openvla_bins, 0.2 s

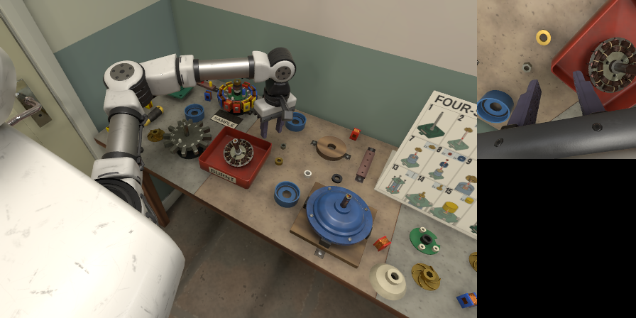R 101 -86 827, -1 64 77, -89 35 -30, 44. Base. Camera 1499, -1 -63 -77

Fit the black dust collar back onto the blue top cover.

162 141 117 128 155 161 101 128 128 128
